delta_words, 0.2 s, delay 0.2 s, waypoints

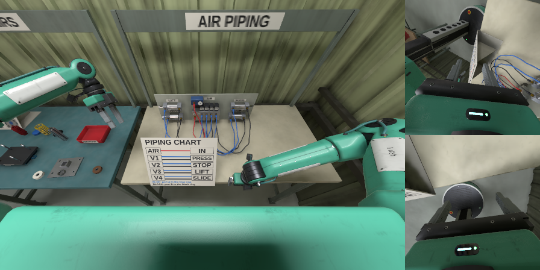R 196 699 212, 1 100 9, 100 -1 -1, 110. L -364 427 384, 34 83 -44, 1 47 89, 50. Base. Head 0 53. Camera 783, 0 80 60, 100 0 0

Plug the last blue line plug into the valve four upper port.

R left 86 down 46 near 15 tipaway 0 L left 1 down 1 away 1 tipaway 0 B500500500 E504501
